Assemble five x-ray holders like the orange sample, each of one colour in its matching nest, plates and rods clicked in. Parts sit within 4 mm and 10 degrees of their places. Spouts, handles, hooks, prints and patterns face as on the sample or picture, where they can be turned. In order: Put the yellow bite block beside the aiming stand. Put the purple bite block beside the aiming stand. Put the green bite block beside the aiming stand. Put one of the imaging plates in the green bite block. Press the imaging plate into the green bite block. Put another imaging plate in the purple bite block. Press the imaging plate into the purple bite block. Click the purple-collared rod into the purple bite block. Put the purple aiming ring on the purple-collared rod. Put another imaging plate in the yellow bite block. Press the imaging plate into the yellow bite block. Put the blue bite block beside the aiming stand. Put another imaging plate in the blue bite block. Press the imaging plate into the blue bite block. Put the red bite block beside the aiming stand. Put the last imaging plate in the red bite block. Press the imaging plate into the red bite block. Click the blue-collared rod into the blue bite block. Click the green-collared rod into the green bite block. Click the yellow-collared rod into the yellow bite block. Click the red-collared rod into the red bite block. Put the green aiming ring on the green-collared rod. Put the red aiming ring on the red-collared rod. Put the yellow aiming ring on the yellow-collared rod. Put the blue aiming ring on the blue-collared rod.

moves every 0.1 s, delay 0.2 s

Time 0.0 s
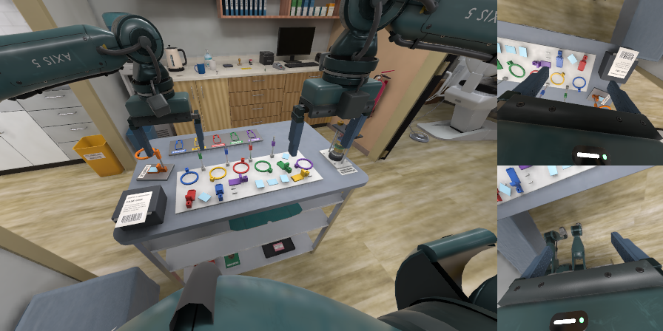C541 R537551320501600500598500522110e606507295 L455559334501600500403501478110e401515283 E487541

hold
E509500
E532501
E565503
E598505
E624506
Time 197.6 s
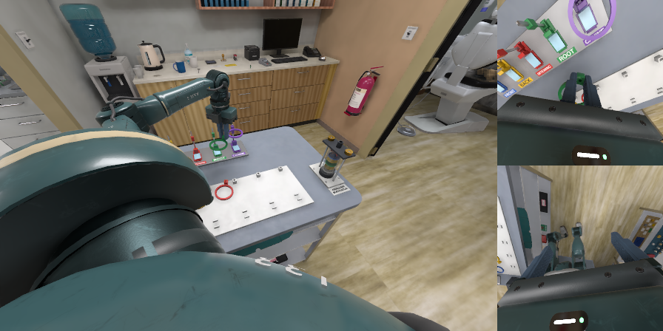C544 R596550244500600499569500427110e611506172 L473597398500600499593500464014e425551341 E546544

L476493538501466501500
L476496537501471501500
L482503527501482501500
L489509517501493501500
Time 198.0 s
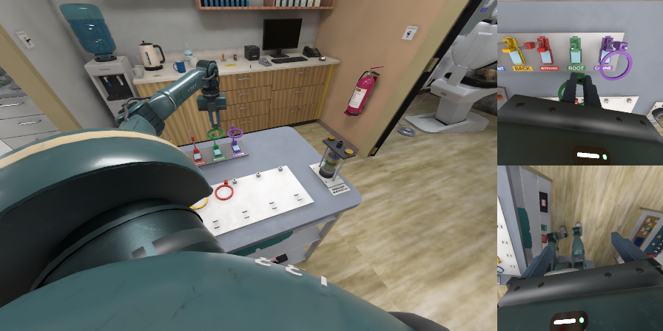C544 R596550244500600499569500427110e611506172 L462593414501600499599499517014e434552346 E546544

L495508508
hold
hold
hold
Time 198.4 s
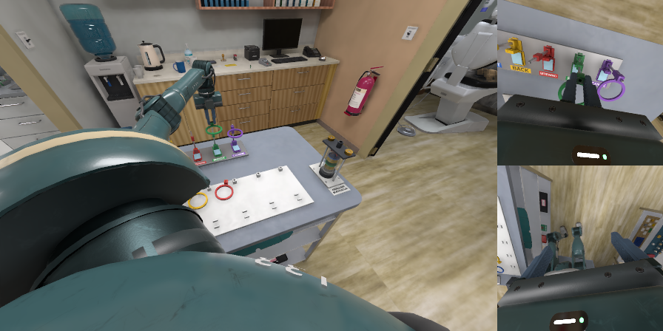C544 R596550244500600499569500427110e611506172 L457596421501600500594499533014e443551349 E546544

L499502500
L499504499
L499505499500499499500
L499505499
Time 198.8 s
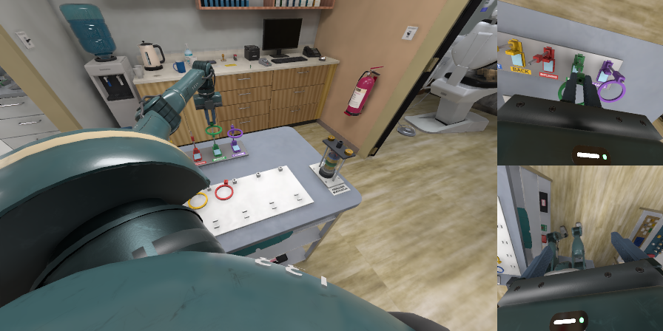C544 R596550244500600499569500427110e611506172 L457596422500600500595500533014e442551349 E546544

L499505500
L500506500
L500506500
L500505500
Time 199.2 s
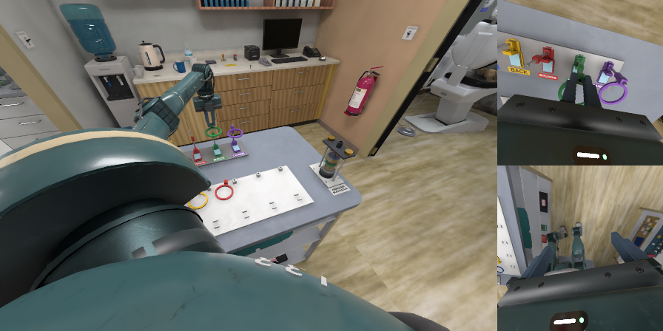C544 R596550244500600499569500427110e611506172 L456598421501600500594499534014e441552348 E546544

hold
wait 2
L500508500
L500513500
L500517500
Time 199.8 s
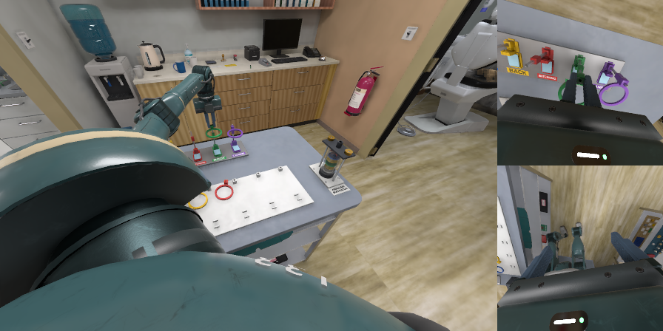C544 R596550244500600499569500427110e611506172 L456599421501600500594499534014e441552348 E546544

L500521500
L500524499
L499523499498501501500
L500518499
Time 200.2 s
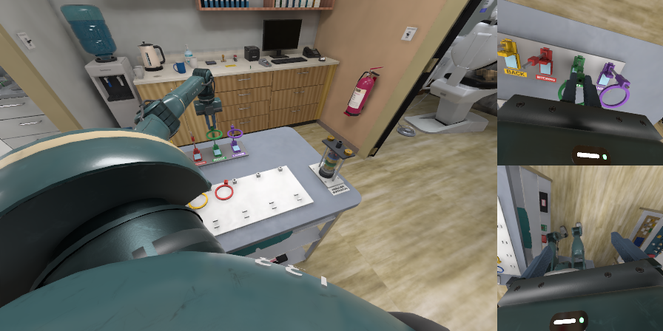C543 R596550244500600500569500427110e610506172 L456602422502600501594498534014e441553348 E546544

L500513499
hold
hold
L500506500
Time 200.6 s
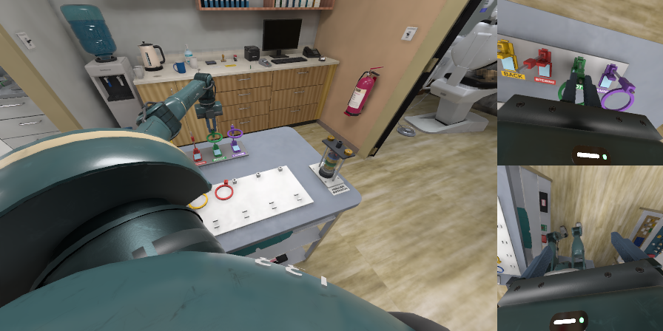C543 R596550244500600500569500427110e610506172 L456605422501600501594499533014e442554348 E546544

L500502500499500500513
L500501500
hold
hold
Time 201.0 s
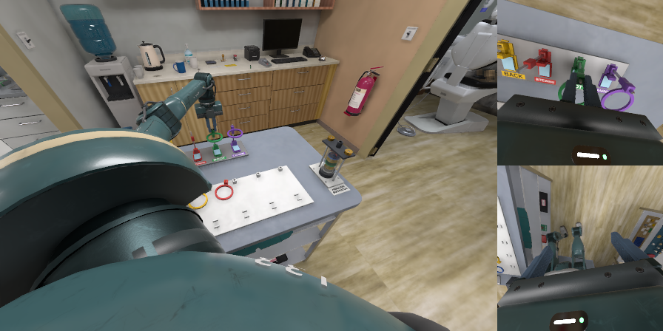C544 R596550244500600499569500427110e610506172 L456605421501600500594499533018e442554348 E546544

L500500500
hold
hold
hold
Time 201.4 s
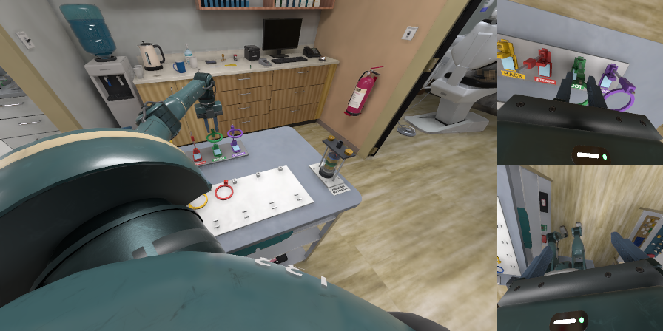C544 R596549244500600499569500427110e610506172 L456606421501600500594499533027e442554348 E546544

L500487500500500500493
L501477497
L505483484501502500500
L510495468500505500500
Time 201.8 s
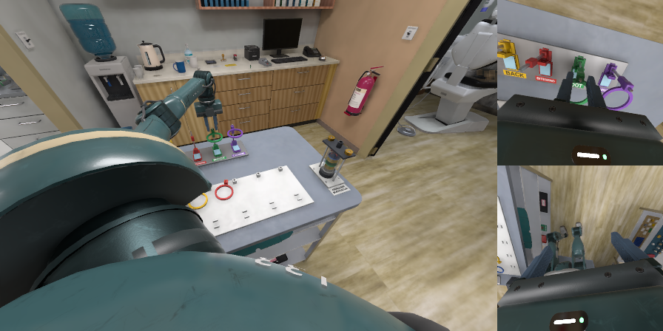C544 R596550244500600499569500427110e611506172 L456602421501600500594499533021e442554348 E546544

L513504457499507500500
L517512449499510500500
L519519445499512499500
L519523442499512499500
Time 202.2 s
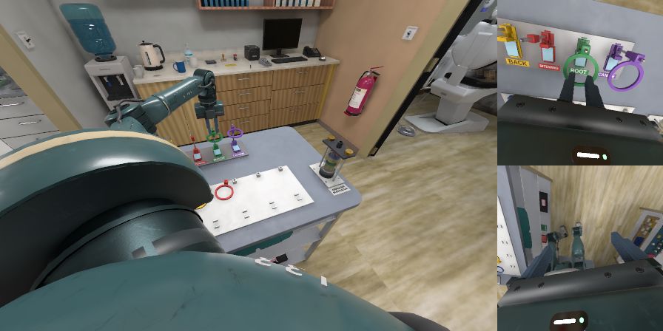C544 R596550244500600499569500427110e611506172 L461600408500600501597499525020e428552342 E546544

L519525441499512500500
L518526443499512500500
L518527446498512499500
L517529451499511499500
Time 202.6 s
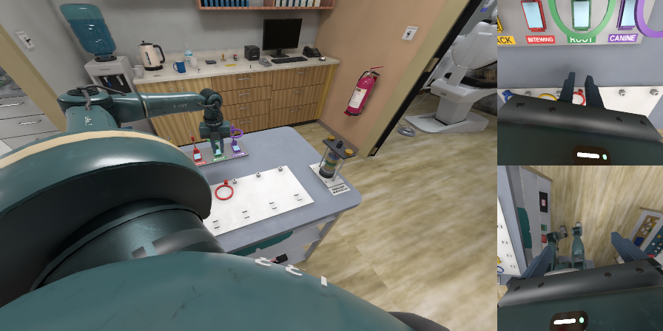C544 R596550244500600499569500427110e611506172 L469610384499600501600500507020e415541335 E546544

L513529460499509499500
L508525475499505500500
L504519488
L502509496
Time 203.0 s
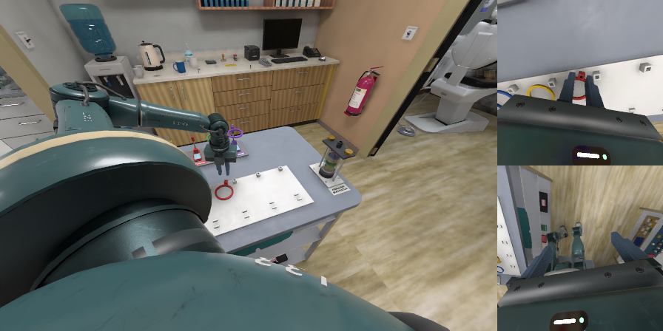C544 R596550244500600499569500427110e611506172 L475622365500600500600500492020e414538334 E546544

hold
L500500500
hold
L500502500500501499500
L501506500
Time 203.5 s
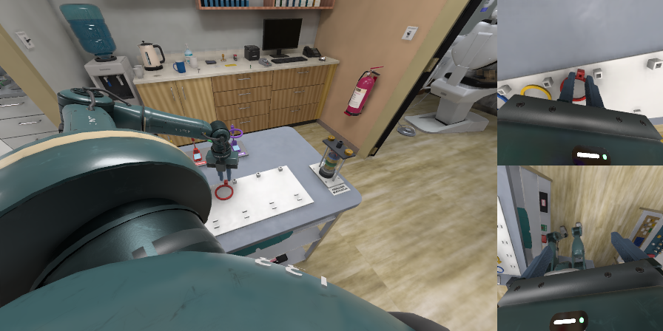C544 R596550244500600499569500427110e611506172 L476625364500600500600500492020e414541335 E546544

L501509500500501500500
L501511499
L500509500
L500506500
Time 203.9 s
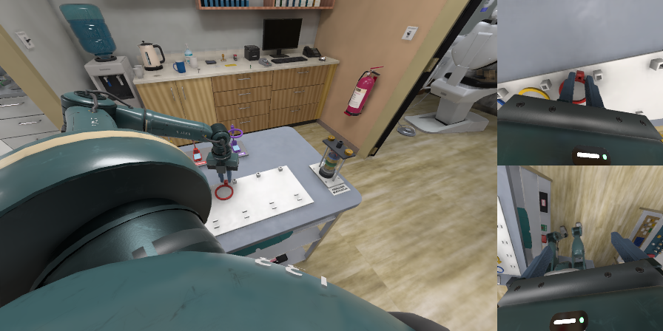C544 R596550244500600499569500427110e611506172 L477628364500600500600500491020e415542335 E546544

L500503500
hold
hold
L500500500501500500487
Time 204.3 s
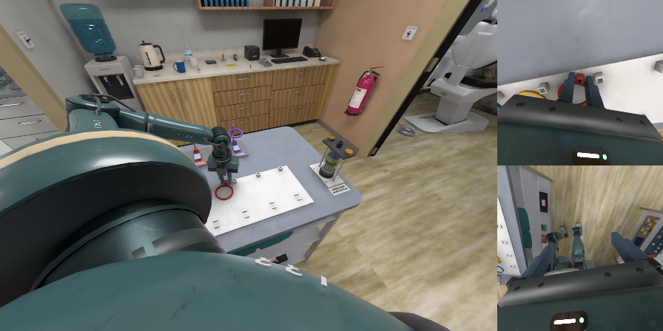C544 R596550244500600499569500427110e611506172 L477630363500600500600500491020e415544335 E546544

hold
L499500500500500500500
hold
hold
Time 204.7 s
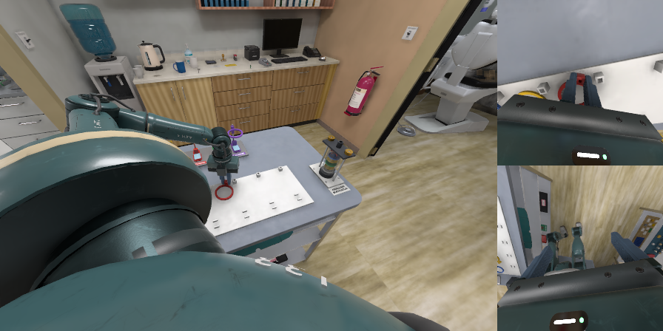C544 R596550244500600499569500427110e611506172 L477630363500600501600500491014e415544335 E546544

hold
L500491501
L498480503500499500500
L492468511500497500500
L484462519500494500500
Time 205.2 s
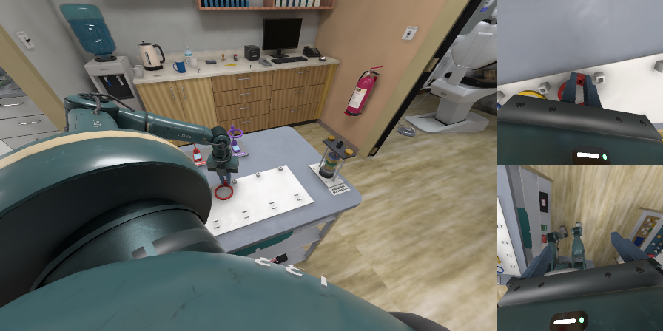C544 R596550244500600499569500427110e611506172 L476629364500600500600500491014e415543335 E546544

L475461529500491500500
L470466535500490500500
L467470540500489500500e496487494
L466474541500489501500e497499497
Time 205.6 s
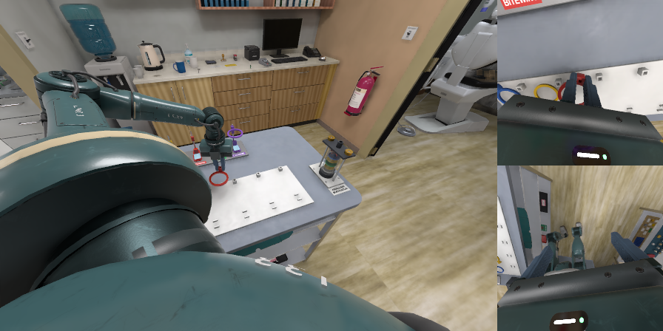C544 R596550244500600499569500427110e611506172 L470614371500600500600500499014e412531333 E546544

L464477542500489501500e499505500
L464480542500490500500e503509505
L464481543500490500500
L464482544501490501500
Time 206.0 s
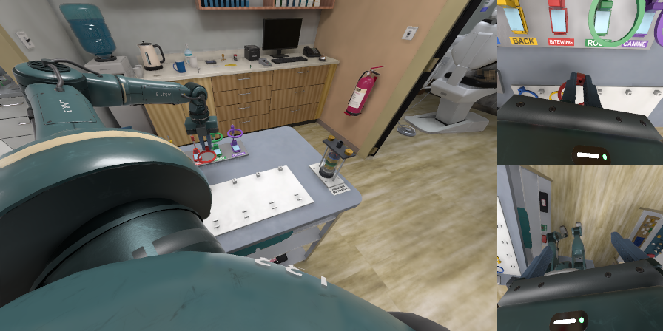C544 R596549244500600499569500427110e611506172 L455602388500600500599500515014e411528331 E546544

L465486542501491501500
L469493538501492501500
L479503525500495501500
L490510514
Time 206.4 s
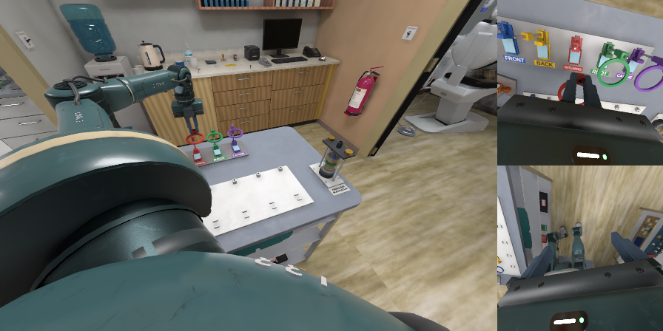C544 R596550244500600499569500427110e611506172 L440594406501600500596499529014e415539335 E546544

L496508506
L499503502
hold
hold
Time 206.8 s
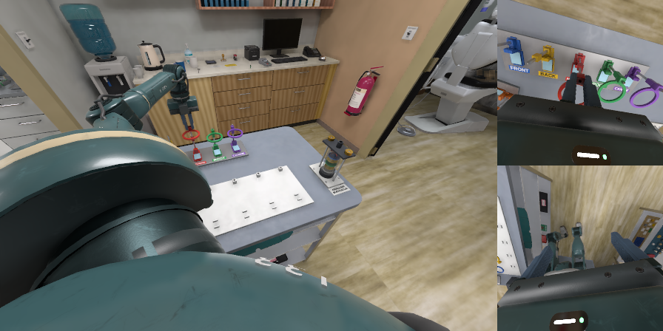C544 R596550244500600499569500427110e611506172 L434597413501600500594499534014e422548340 E546544

hold
L500501500
L500502500501500500500
L500504500
L500505500
L500506500
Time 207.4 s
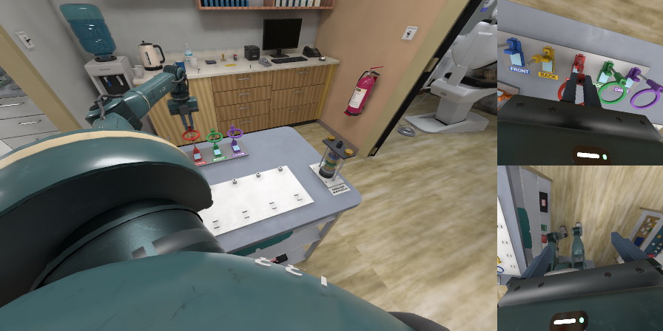C544 R596550244500600499569500427110e611506172 L434597413501600500594499534014e421548339 E546544

L500506500
hold
hold
hold
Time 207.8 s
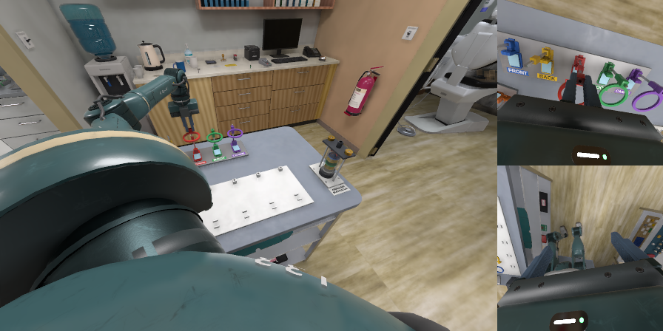C544 R596550244500600499569500427110e611506172 L434599413501600501594499534014e421548339 E546544

L500506500
L500511500
L500516500
L500520500
L501523500
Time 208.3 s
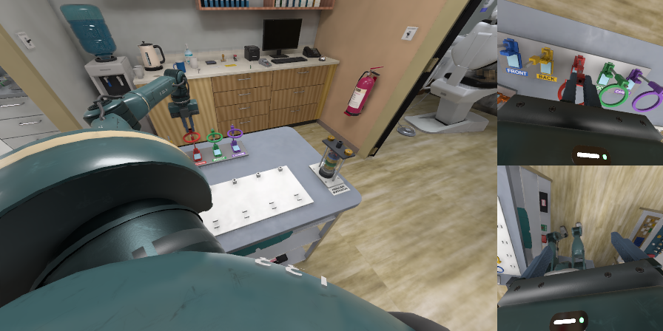C543 R596550244500600500569500427110e610506172 L434600414501600502594499534014e421548339 E546544

L501524499498501500500
L501519498
hold
hold
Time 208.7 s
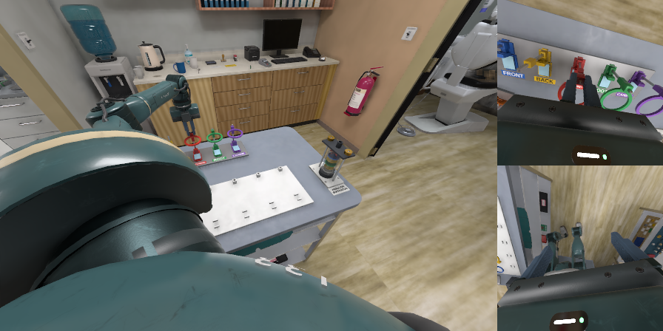C543 R596550244500600500569500427110e610506172 L434605414501600501594499533014e421550340 E546544

L500505500
L500501501499500500513
L499500501
hold
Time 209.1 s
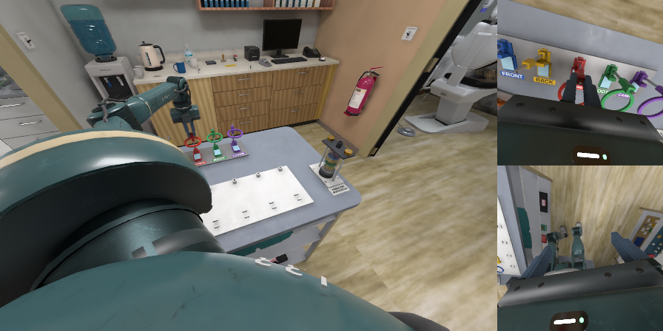C543 R596550244500600499569500427110e610506172 L434605414501600501594499533014e421550339 E546544

hold
hold
hold
L500488500
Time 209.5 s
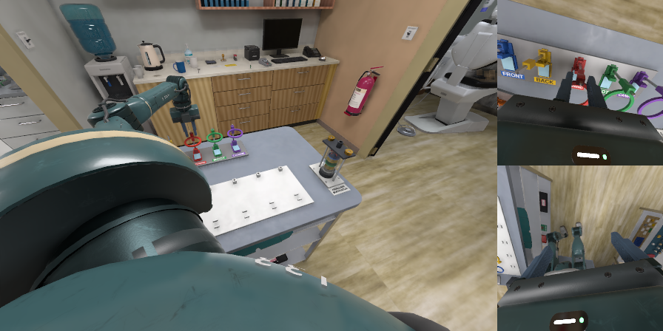C544 R596550244500600499569500427110e611506172 L434605414501600500594499533027e422550339 E546544

L500478497501500500500
L502480483501502500500
L505489467500505500500e469444478
L508498453499508500500
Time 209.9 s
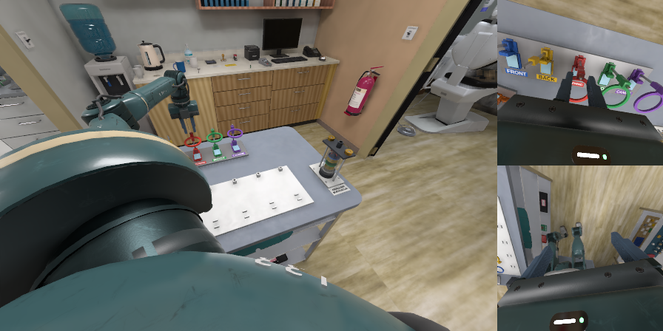C544 R596550244500600499569500427110e610506172 L434600412501600502594498533027e420548339 E546544

L509507444499511500500
L509513440498513499500
L509516440498513499500
L510517441499514499500
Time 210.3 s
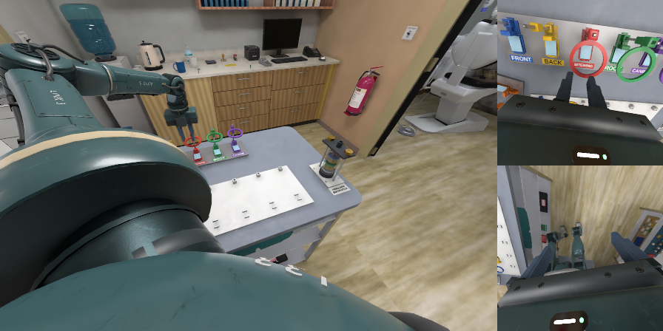C544 R596549244500600499569500427110e610506172 L437600393499600502598500519027e410522329 E546544

L510517442499514499500
L510516443499514499500e496482483
L510517443499514500500
L510518444500514500500
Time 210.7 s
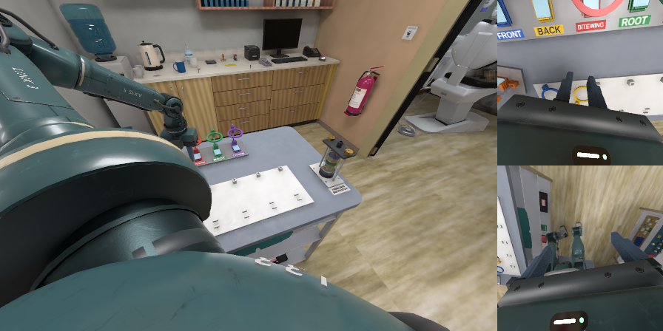C544 R596549244500600499569500427110e610506172 L441607368500600500600500499027e408508320 E546544

L510520445500514500500
L510521448499513499500
L509523452499511499500
L506522465499507500500
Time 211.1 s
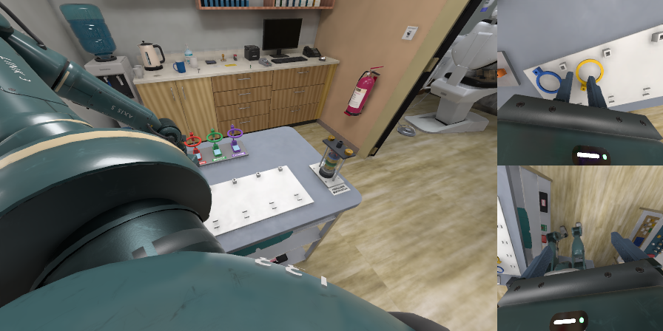C544 R596549244500600499569500427110e610506172 L446615344500600501598500478027e409502316 E546544

L504520480
L502514492500501500500
hold
hold
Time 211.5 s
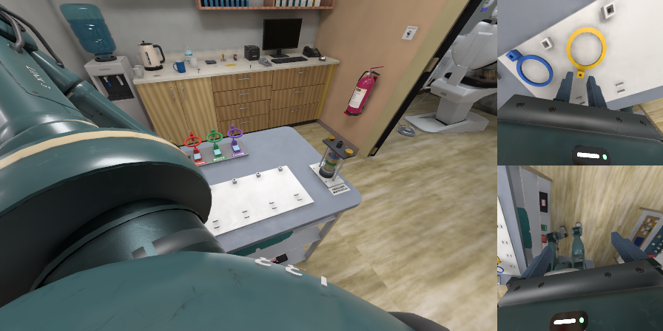C544 R596549244500600499569500427110e611506172 L448624332500600500595500470027e410506320 E546544

hold
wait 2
L499500501
hold
hold
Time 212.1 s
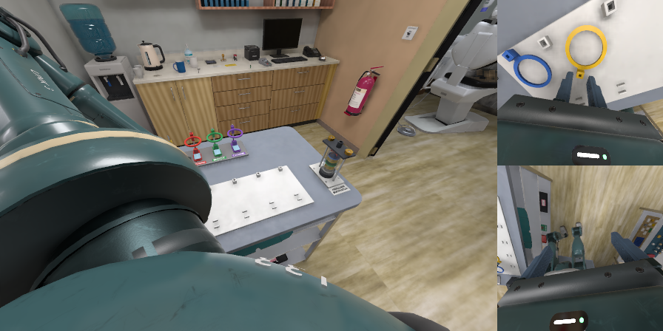C544 R596549244500600499569500427110e611506172 L448625332500600500595500469027e409507321 E546544

L500501500
L501505500501501500500
L501509500501502501500
L501511500
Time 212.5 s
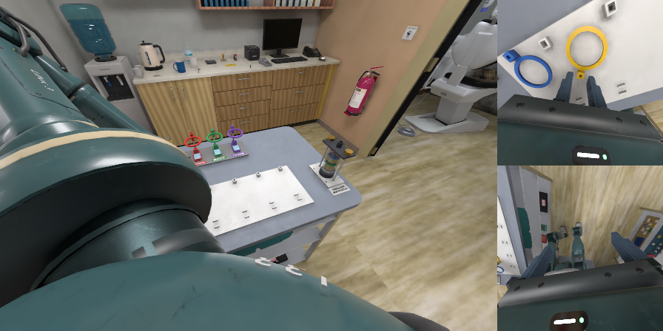C544 R596549244500600499569500427110e611506172 L448625332500600500595500469027e409507321 E546544

L500510500
L500507500
L500504500
hold
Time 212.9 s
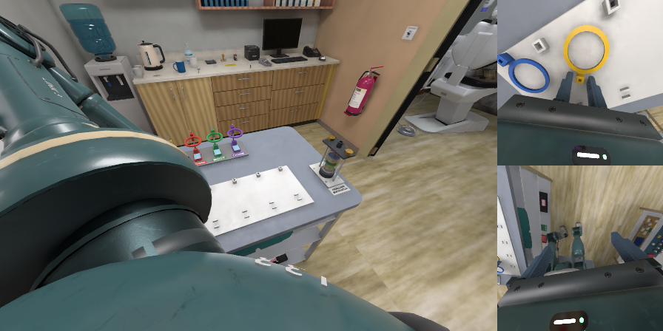C544 R596549244500600499569500427110e611506172 L448630332499600501595501468027e409512323 E546544

hold
L500500500500500500480
hold
hold
hold
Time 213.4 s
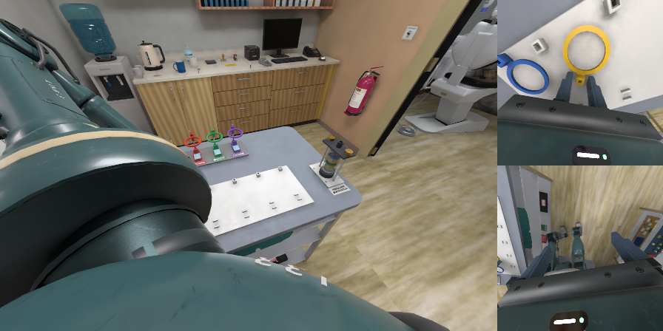C544 R596549244500600499569500427110e611506172 L448630332499600501595501468027e409513324 E546544

hold
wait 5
L500500499
hold
hold
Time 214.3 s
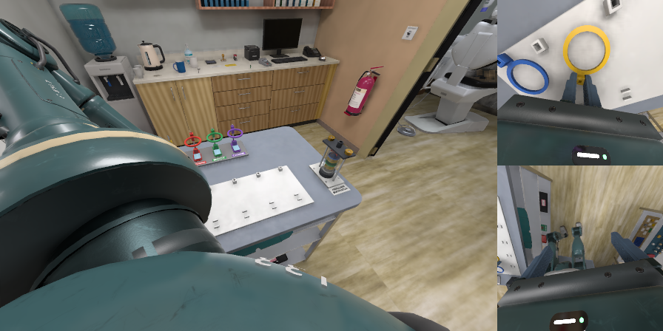C544 R596549244500600499569500427110e611506172 L448630332499600501595501468014e409513324 E546544

hold
L500489501500501500500
L498478504500504500500
L493470513500513500500
L489467521500524499500
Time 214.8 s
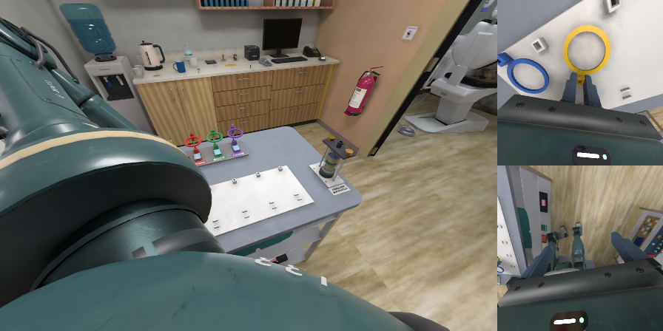C544 R596549244500600499569500427110e611506172 L448629332499600501595501467014e409511323 E546544

L487470528500530499500e507471483
L486476530501533499500e498486483
L484480532500535500500e491497485
L482482534500537500500
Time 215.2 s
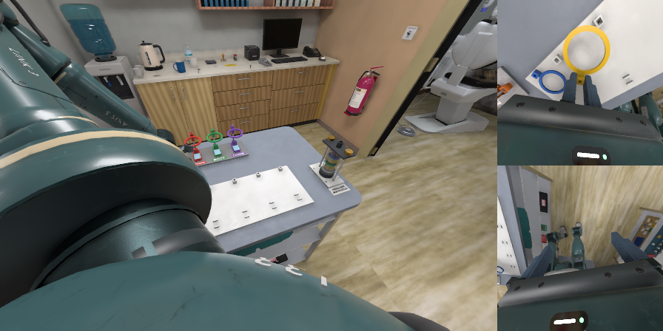C544 R596550244500600499569500427110e610506172 L444616340500600501581501441014e412497316 E546544

L482483536500539500500
L482485536500539500500
L481486538500539500500
L481487539500539500500
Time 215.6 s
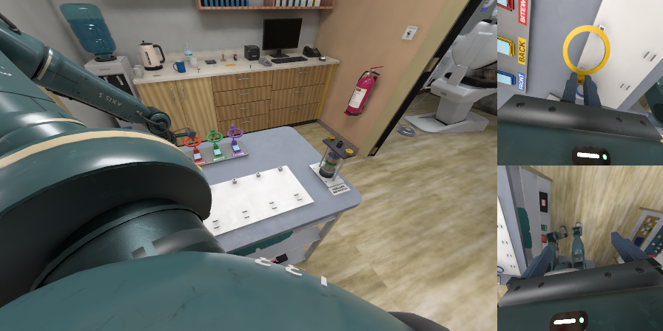C544 R596549244500600499569500427110e611506172 L436606356500600501533501406014e407500311 E546544

L481488539500539500500
L481488538500538500500
L481488538501539500500
L481488538501539501500
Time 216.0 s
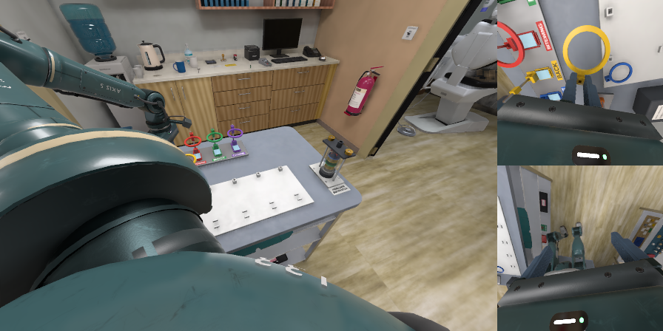C544 R596549244500600499569500427110e611506172 L429601370501600500484500401014e404506312 E546544

L481488539501539501500
L480490539500538500500
L480492540500536500500
L479494543501534501500
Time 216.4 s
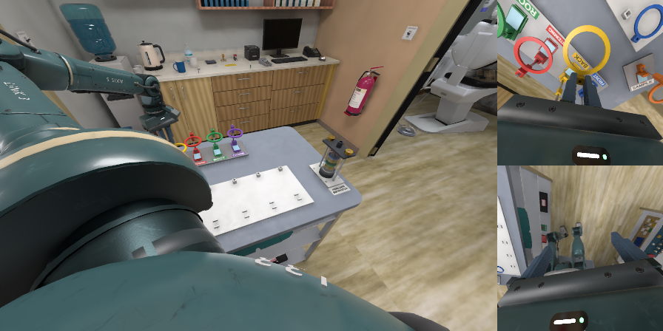C544 R596549244500600499569500427110e611506172 L421595386500600500433500425014e404515318 E546544

L483501534501525501500
L488509522500513501500
L493509512
hold
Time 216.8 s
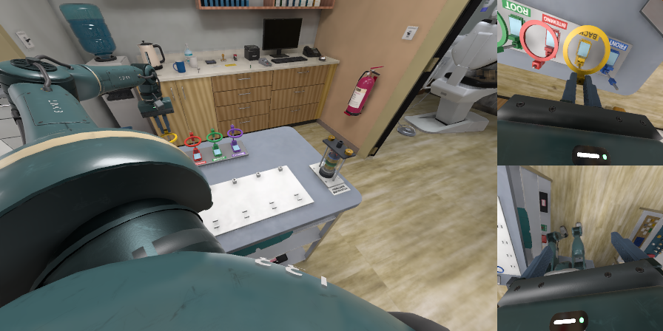C544 R596549244500600499569500427110e610506172 L413593402501600500407501463014e409528328 E546544

L499501501
hold
hold
L501501499501500500500
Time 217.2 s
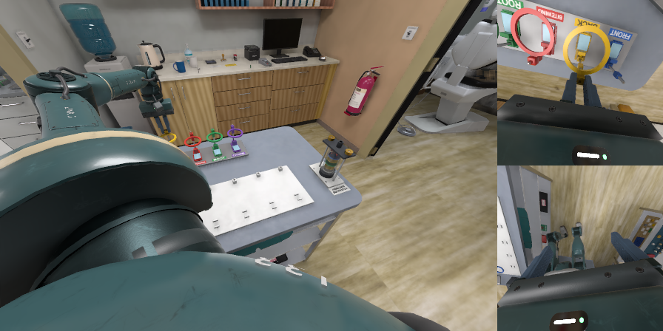C544 R596549244500600499569500427110e610506172 L411596406500600500406500467014e411532331 E546544

L501502498
L500504498501500500500
L500506499
L500506499
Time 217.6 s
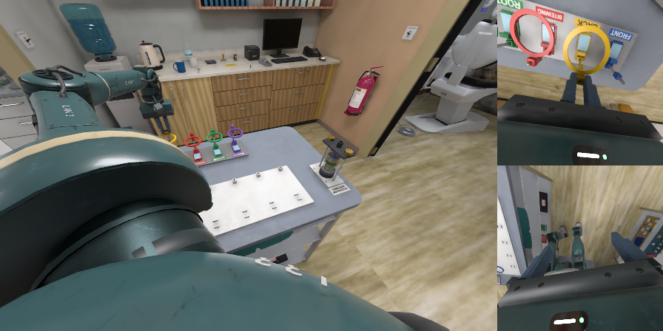C544 R596549244500600499569500427110e611506172 L411596405500600501406500467014e410531331 E546544

L500505500
L500504500
hold
hold
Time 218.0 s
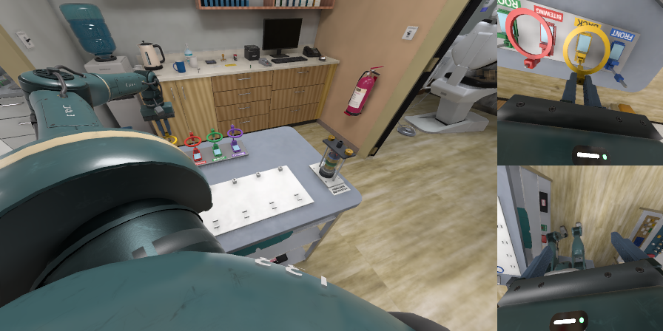C544 R596549244500600499569500427110e610506172 L411599405500600501406500467014e410531331 E546544

hold
L500506500
L500511500
L501516499
L501519499
L502522499498501500500
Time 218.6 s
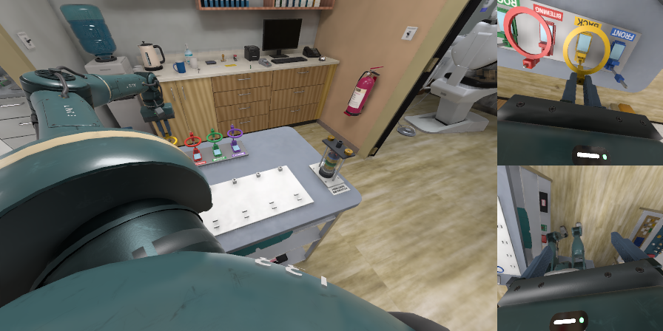C543 R596550244500600500569500427110e610506172 L411600405500600502406500466014e410531331 E546544

L503522498
L502518498498501500500
hold
hold
